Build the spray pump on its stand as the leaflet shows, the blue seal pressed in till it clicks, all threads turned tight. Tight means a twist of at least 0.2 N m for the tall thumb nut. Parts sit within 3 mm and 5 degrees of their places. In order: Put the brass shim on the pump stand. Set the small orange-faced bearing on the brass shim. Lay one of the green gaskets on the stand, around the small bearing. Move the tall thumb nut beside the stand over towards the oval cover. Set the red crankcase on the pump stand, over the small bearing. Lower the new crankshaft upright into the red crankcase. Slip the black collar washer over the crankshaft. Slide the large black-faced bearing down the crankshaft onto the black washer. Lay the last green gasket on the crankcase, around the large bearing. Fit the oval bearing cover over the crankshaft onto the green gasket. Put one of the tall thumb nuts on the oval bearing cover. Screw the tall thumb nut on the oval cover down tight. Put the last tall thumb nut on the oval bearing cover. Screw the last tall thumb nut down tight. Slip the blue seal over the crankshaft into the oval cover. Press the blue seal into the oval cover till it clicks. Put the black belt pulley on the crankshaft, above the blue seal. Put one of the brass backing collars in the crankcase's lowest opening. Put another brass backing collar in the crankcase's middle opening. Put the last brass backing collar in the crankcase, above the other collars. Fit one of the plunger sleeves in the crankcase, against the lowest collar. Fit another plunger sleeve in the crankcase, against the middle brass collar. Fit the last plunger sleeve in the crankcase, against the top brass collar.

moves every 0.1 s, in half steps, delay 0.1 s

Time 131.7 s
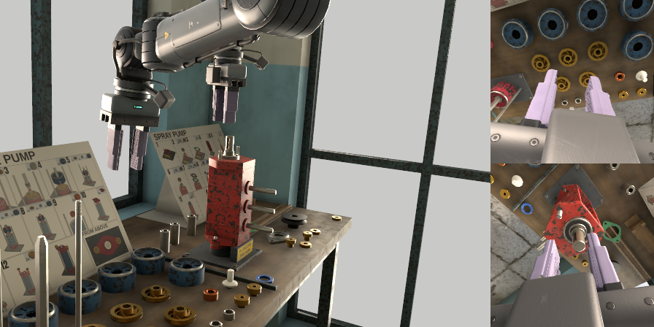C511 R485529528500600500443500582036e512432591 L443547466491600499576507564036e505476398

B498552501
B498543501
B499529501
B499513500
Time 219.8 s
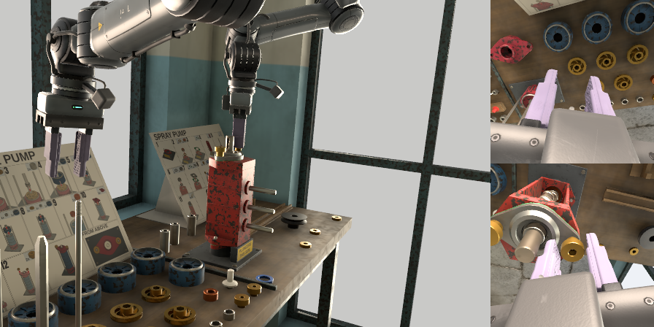C511 R496545545500600501495499600034e558455580 L425547446491600499576507565036e489476380

R503500500499392498500
R498500501500392500500e488484511
R500500500500394500500
R500500500500394500500
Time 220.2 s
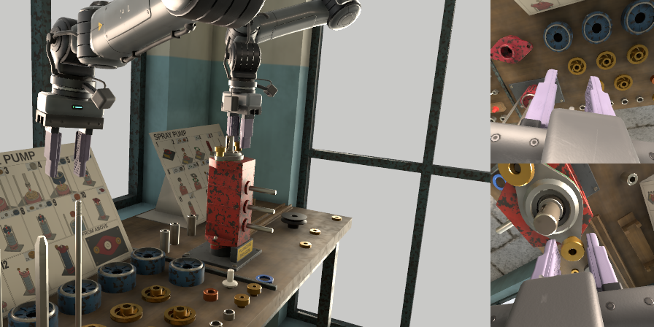C511 R496545545500600500423500564034e556452582 L425547446491600499576507565036e489476380

R500500500500394500500
R500500500500394500500
R498500501500392500500
R500500500500392500500e485484510
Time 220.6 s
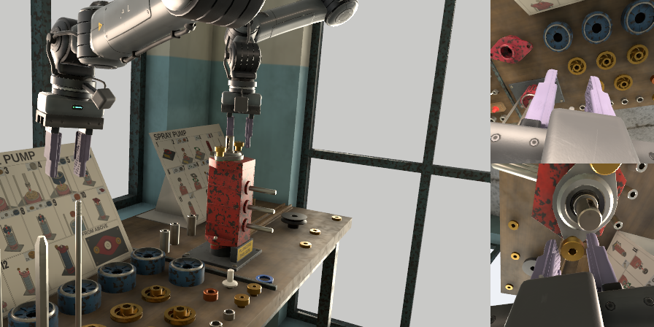C511 R496545545500600500401500489034e554450583 L425547446491600499576507565036e489476380

R500500500500394500500
R500498500500394500500
R502500499500392500500
R500500500500392500500
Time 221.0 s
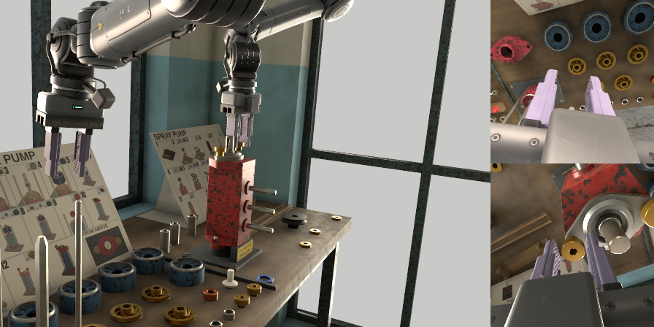C511 R496545545500600500440500420034e552447585 L425547446491600499576507565036e489476380

R500500500500394500500
R499500498500394500500e484482509
R500500500500394500500
R498500501500394500500
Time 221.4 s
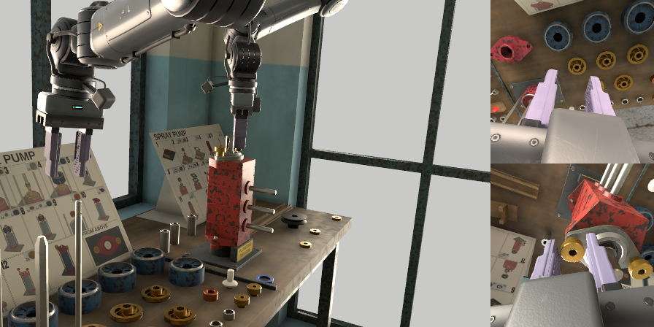C511 R496545545500600501518501402034e549443587 L425547446491600499576507565036e489476380

R502500499500392500500
R500498500500392500500
R500500500502394499500
R500500500502402499500e480482507
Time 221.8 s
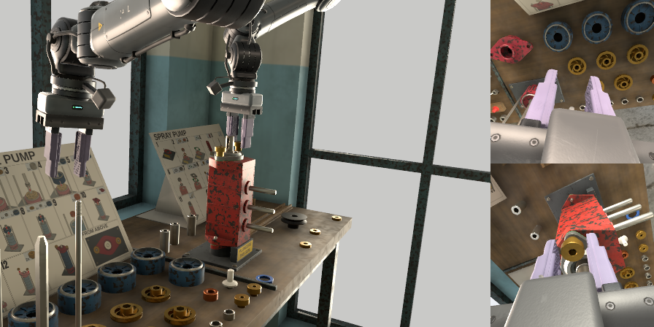C511 R496545545500600501584501446034e546440588 L425547446491600499576507565036e489476380

R500500500500438500500
hold
hold
R500500500499500498466
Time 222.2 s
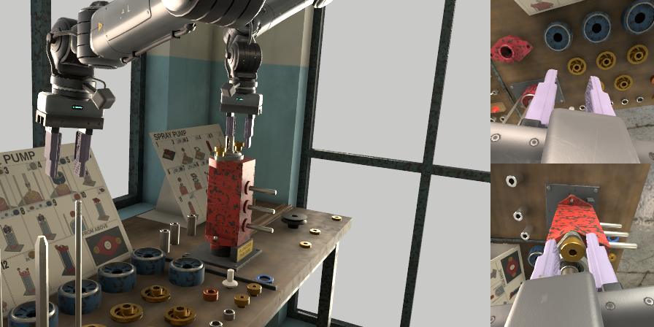C511 R496545545499600501598501480034e544438589 L425547446491600499576507565036e489476380

hold
hold
hold
hold
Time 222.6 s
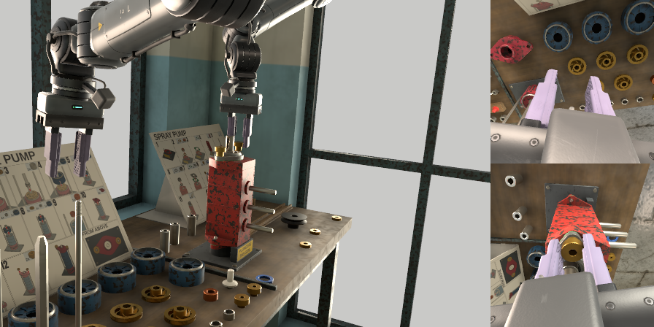C511 R496545545500600500598500480026e544438589 L425547446491600499576507565036e489476380

hold
R500500500500508500500
R500500500500546500500
R500500500501586502500
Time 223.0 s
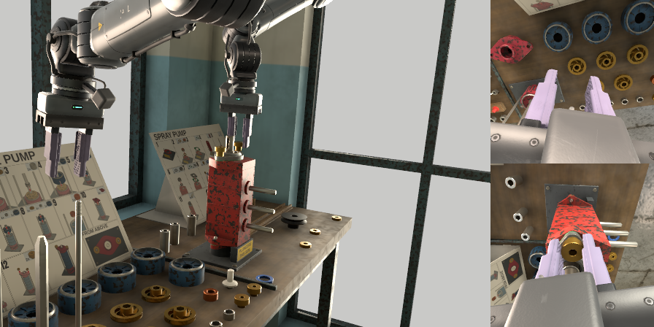C511 R496545545500600500596500473026e544438589 L425547446491600499576507565036e489476380

R500500500501604502500
R500500500500606500500
R498500501500606500500
R500500500501606502500e511512495
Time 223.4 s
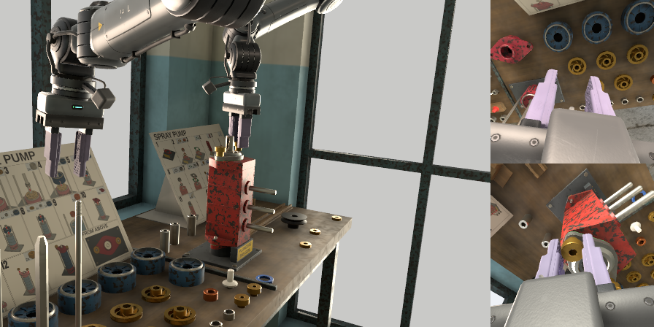C511 R497545545501600500550500414026e547441588 L425547446491600499576507565036e489476380

R498500501501608502500
R498500501501608502500
R498500501501606502500
R498500501500606500500
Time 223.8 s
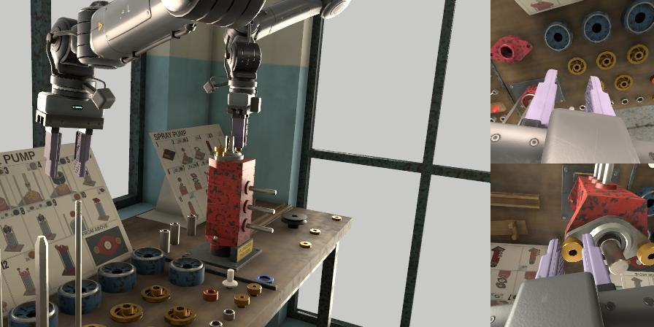C511 R497545545500600500462500408026e551445586 L425547446491600499576507565036e489476380

R498500501500608500500
R498500501501608502500
R498500501500606500500e508510494
R500500503500606500500
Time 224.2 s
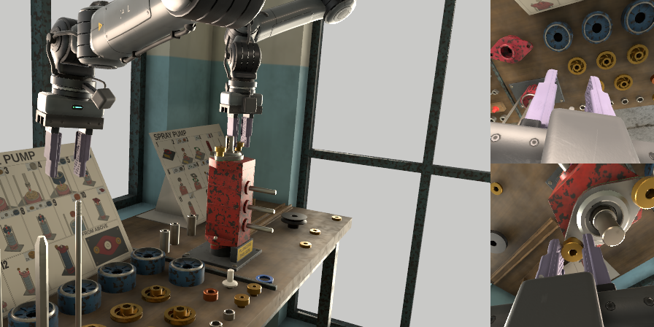C511 R496545545500600500410500455026e553448584 L425547446491600499576507565036e489476380

R500500503500608500500
R501500502500608500500
R501500502500606500500
R501500502500606500500e505508494
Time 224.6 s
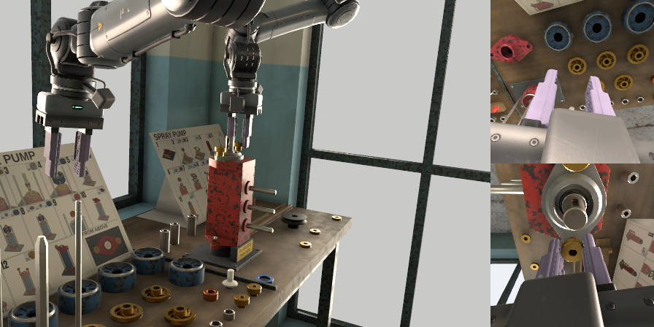C511 R496545545500600500406500535026e555451583 L425547446491600499576507565036e489476380

R501500502500608500500
R501500502500608500500
R501500502500606500500
R501500502500606500500
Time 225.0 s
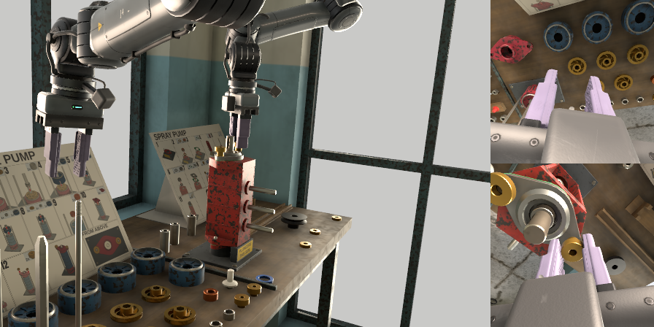C511 R496545545500600500461500592026e557453581 L425547446491600499576507565036e489476380

R501500502500608500500
R500502500500608500500
R500502500500606500500e503508493
R500502500500598500500
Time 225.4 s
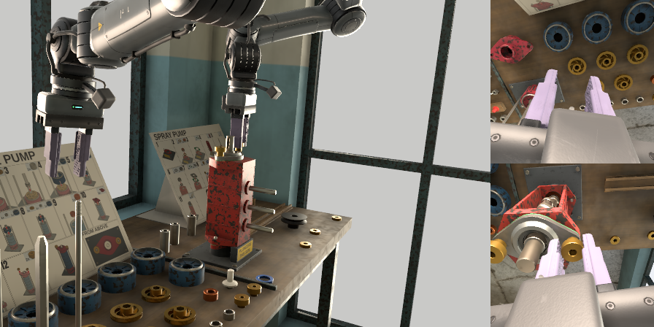C511 R496545545499600500541500591026e560456578 L425547446491600499576507565036e489476380

R502500499500562500500
hold
hold
hold
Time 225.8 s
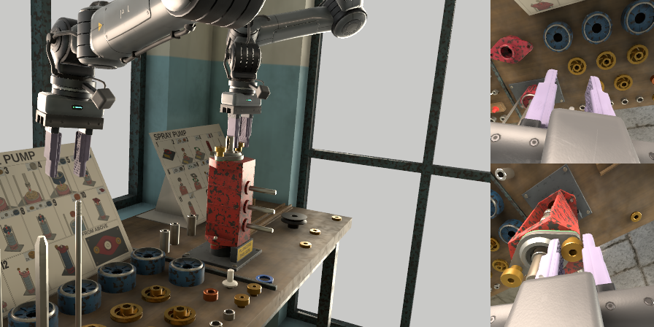C511 R496545545499600500571500570026e560457578 L425547447491600499576507565036e489476380

hold
hold
hold
hold
R502500499500500500510
R502500499500500500508
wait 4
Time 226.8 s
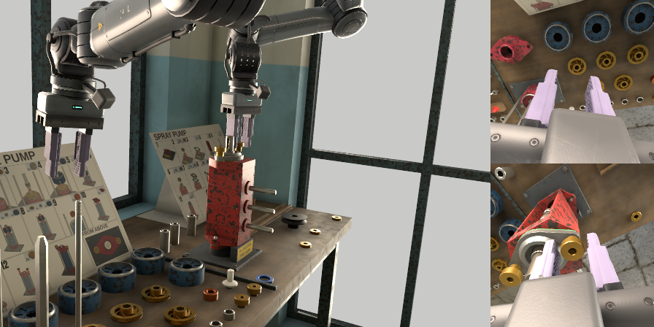C511 R497545545499600500571500570034e560457578 L425547446491600499576507565036e489476380

R500500500500476500500
R500500500500432500500
R498500501500404500500
R498500501500396500500
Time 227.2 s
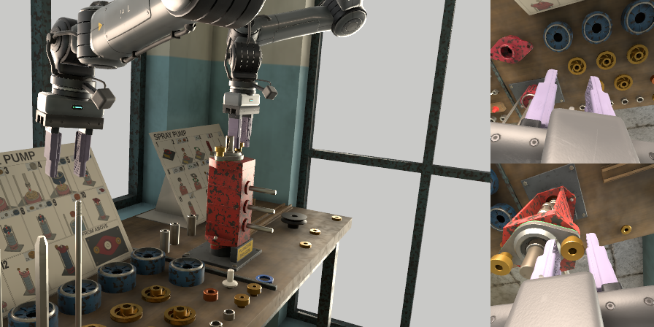C511 R497545545499600500544500590034e560457578 L425547446491600499576507565036e489476380

R500500500502394499500
R500500500502392499500e486486512
R499500498500392500500
R500500500500394500500
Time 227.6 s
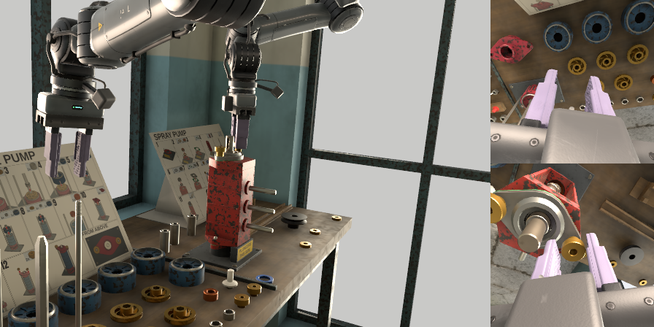C511 R496545545500600500464500593034e558454580 L425547446491600499576507565036e489476380

R502500499499394498500
R500500500499392498500
R498500501500392500500e488484511
R500500500500394500500
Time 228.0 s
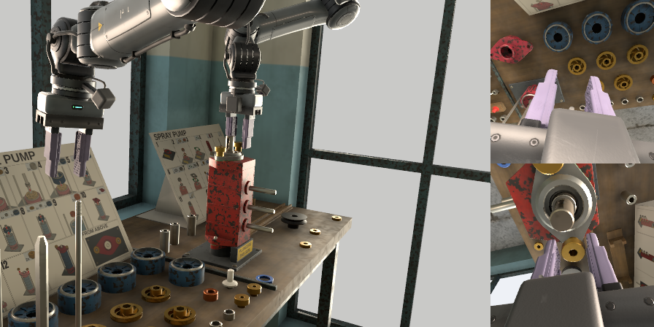C511 R496546545500600500408500538034e556452582 L425547446491600499576507565036e489476380

R500500500500394500500
R502500499500394500500
R500498500500394500500
R500500500500392500500e487484509
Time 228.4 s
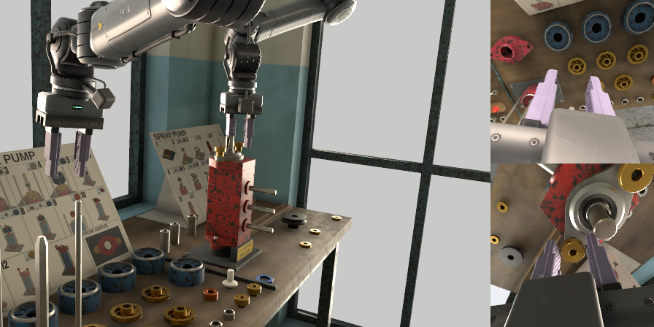C511 R497545545500600500409500459034e553449584 L425547446491600499576507565036e489476380

R500500500500392500500
R500500500500394500500
R500500500500394500500
R500500500500394500500
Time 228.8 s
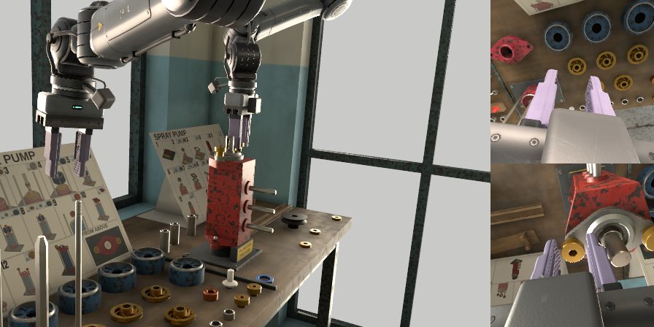C511 R497545545500600501477501403034e550445586 L425547446491600499576507565036e489476380

R500500500500394500500e484482509
R500500500500392500500
R498498501500392500500
R500500500500394500500
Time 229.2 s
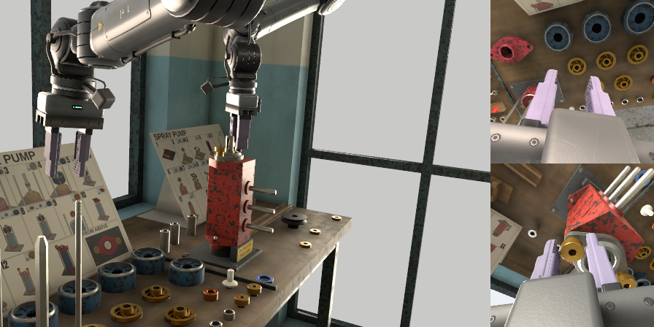C511 R496545545500600501547501412034e548442587 L425547447491600499576507565036e489476380

R500500500500394500500
R500500500499394498500
R500500500499418498500
R500500500500460500500
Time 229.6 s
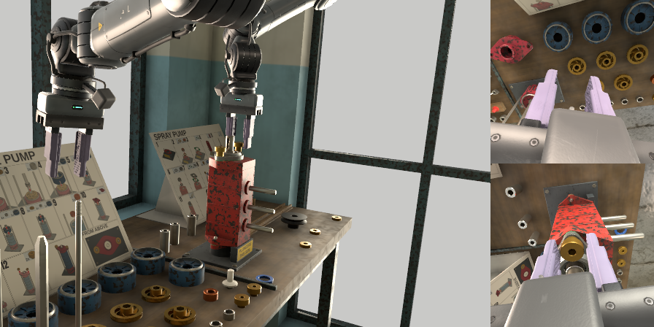C511 R496545545500600500596500471034e545439589 L425547446491600499576507565036e489476380

hold
hold
R498500501500502500466
hold
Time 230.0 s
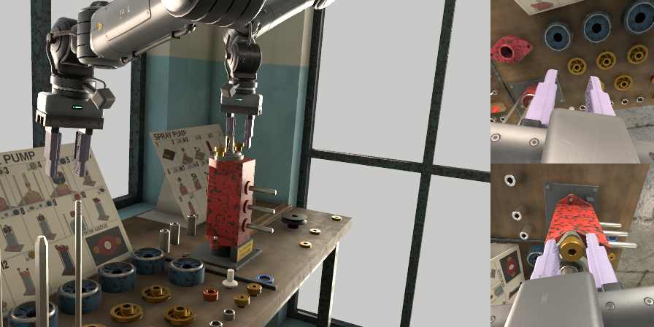C511 R496545545500600500598500480034e544438589 L425547446491600499576507565036e489476380

hold
hold
hold
hold
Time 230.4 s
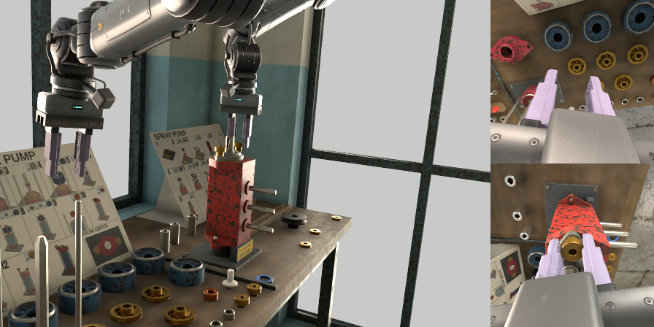C511 R496545545500600500598500480026e544438589 L425547446491600499576507565036e489476380

R500500500500524500500e498498501
R500500500500566500500
R500500500500596500500
R502500499500606500500
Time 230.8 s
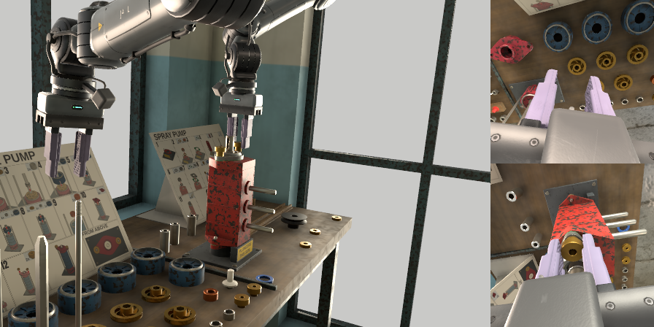C511 R496545545500600500580500441026e546440588 L425547446491600499576507565036e489476380

R502500499500608500500
R500500500500606500500
R500500500500606500500
R500500500500608500500
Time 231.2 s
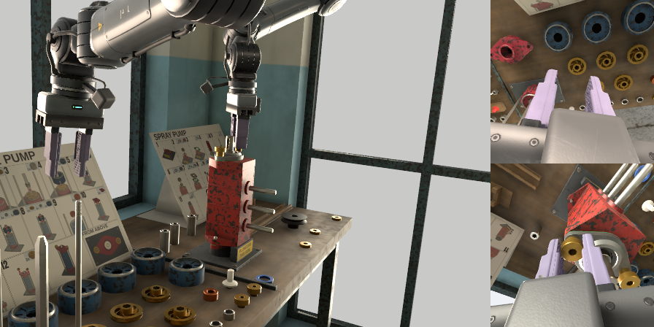C511 R496546545500600500522500402026e548443587 L425547446491600499576507565036e489476380

R502500499500608500500e508510494
R502500499500606500500
R500500500500606500500
R500500500500608500500
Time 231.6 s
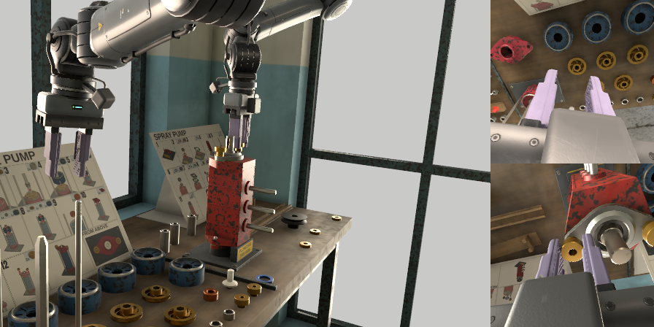C511 R496546545500600500444500417026e551446586 L425547446491600499576507565036e489476380

R500500500500608500500
R500500500500606500500
R500500500500606500500
R500500500500608500500e508510494
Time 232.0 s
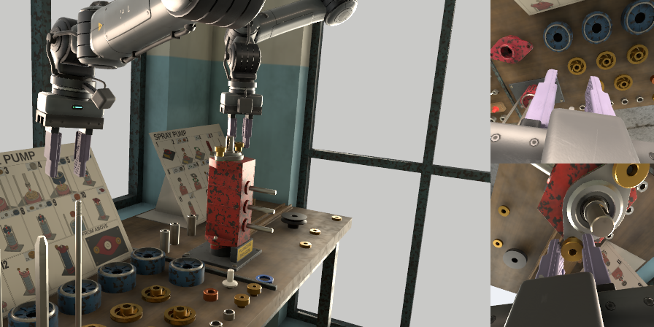C511 R496546545500600500401500484026e554449584 L425547446491600499576507565036e489476380

R500500500500608500500
R500500500500606500500
R500500500500606500500
R500500500500606500500
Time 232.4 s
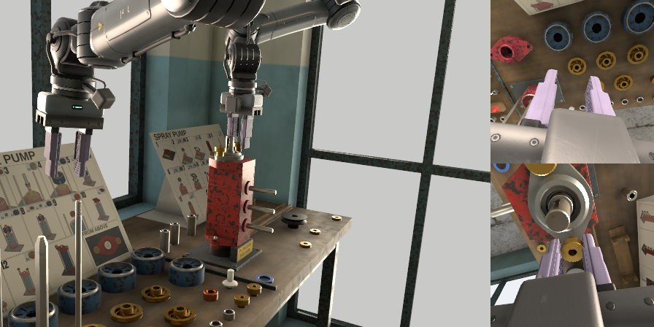C511 R496546545500600500421500561026e556452582 L425547446491600499576507565036e489476380

R500500500500608500500
R500500500500608500500e507508493
R500500500500606500500
R500500500500606500500
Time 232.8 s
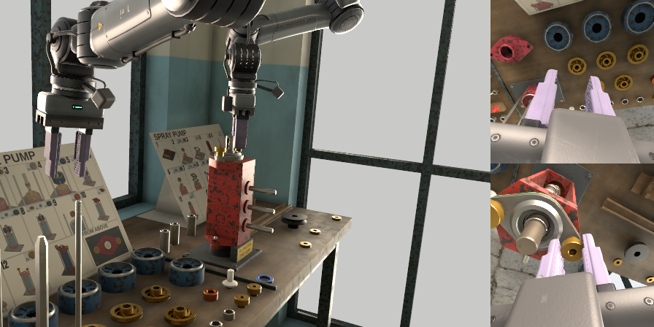C511 R496546545500600500500500600026e559455579 L425547446491600499576507565036e489476380

R500500500500608500500
R500500500500608500500
R500500500500582500500
R500500500500538500500
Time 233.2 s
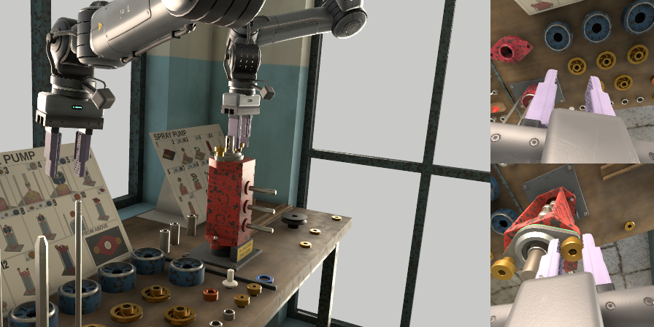C511 R496546545500600500564500577026e560458577 L425547446491600499576507565036e489476380

R500500500500510500500
hold
hold
R500500500500500500510
R500500500500500500508
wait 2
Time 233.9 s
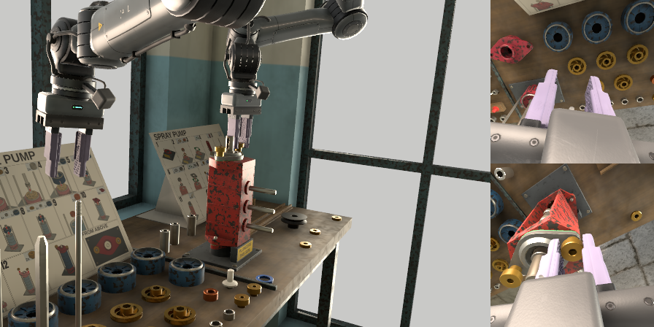C511 R496546545500600500571500570026e561458577 L425547446491600499576507565036e489476380

hold
hold
R500500500500474500500e495492506
R500500500500432500500
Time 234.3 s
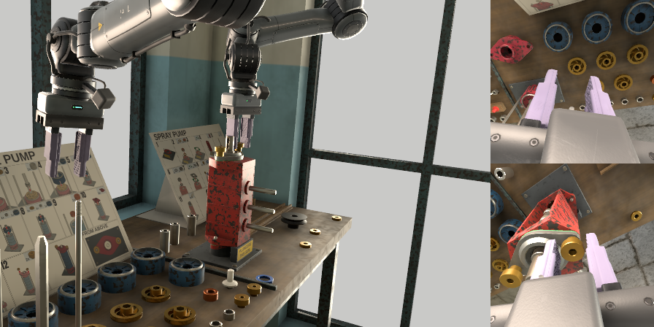C511 R496546545500600500571500570034e561458577 L425547446491600499576507565036e489476380

R500500500500404500500
R502500499500394500500
R500500500500392500500
R498498501500394500500e489486512
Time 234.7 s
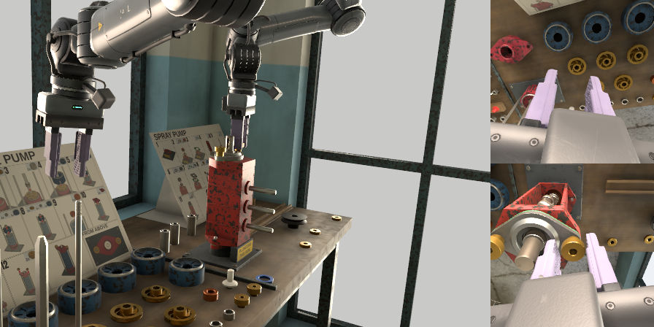C511 R497546545500600500515500599034e559456579 L425547446491600499576507565036e489476380

R500500500500394500500
R500500500500394500500
R502500499500394500500
R500500500500392500500e488484511
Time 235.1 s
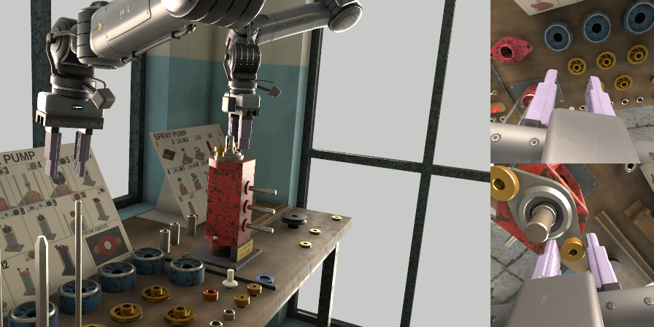C511 R496546545500600500431500572034e557453581 L425547446491600499576507565036e489476380

R500500500500392500500
R498500501500394500500
R500500500500394500500
R500500500500394500500
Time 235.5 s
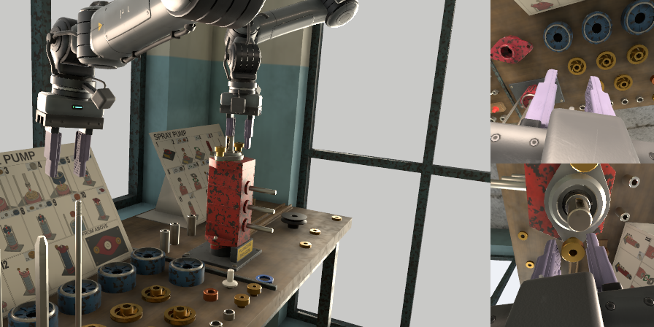C511 R496546545500600500400500509034e555450583 L425547446491600499576507565036e489476380

R500500500500392500500
R500500500500392500500e485482510
R500500500500394500500
R500500500500394500500
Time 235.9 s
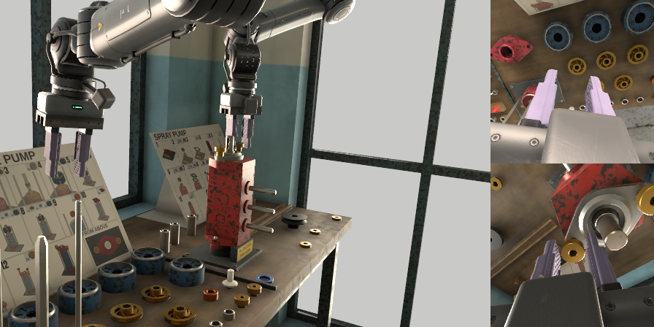C511 R497546545500600500426500433034e552447585 L425547446491600499576507565036e489476380

R502500499500394500500
R500498500500394500500
R500498500500392500500
R500500500500392500500e484480509
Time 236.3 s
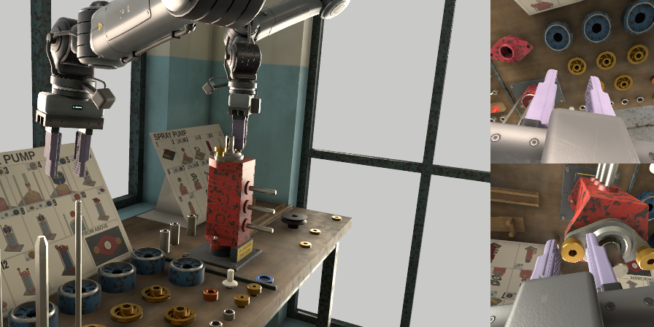C511 R497546545500600501497501400034e550444586 L425547446491600499576507565036e489476380

R500500500500394500500
R498500501500394500500
R500500500500394500500
R500500500500394500500
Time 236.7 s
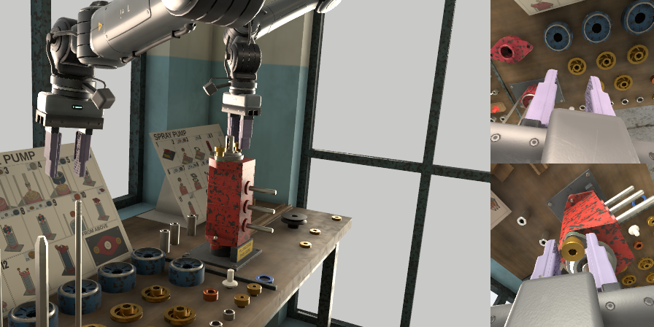C511 R496546545500600501571501430034e546441588 L425547446491600499576507565036e489475380

R500500500499416498500
R500500500500460500500
hold
hold
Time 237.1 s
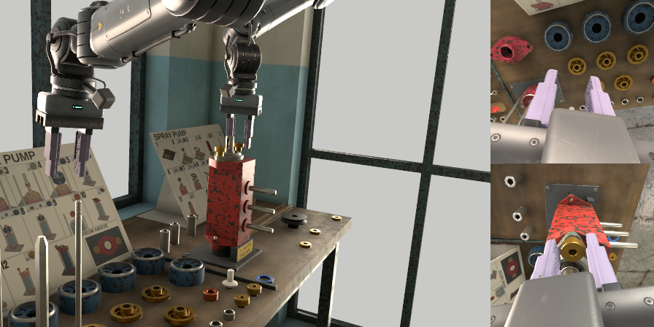C511 R496546545500600500598501480034e544438589 L425547447491600499576507565036e489476380

R500500500500500500466
hold
R500500500
hold
hold
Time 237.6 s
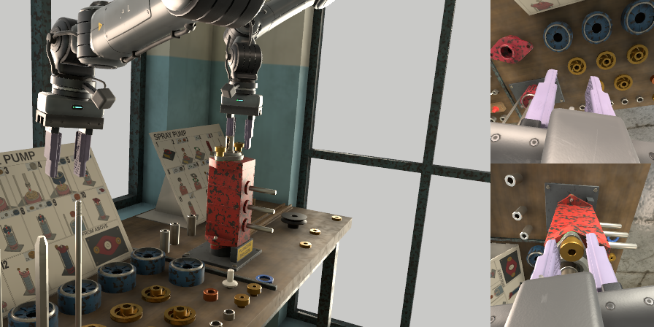C511 R497546545499600500598501481033e544438589 L425547446491600499576507565036e489476380

hold
hold
hold
R500500500500524500500
R500500500500568500500
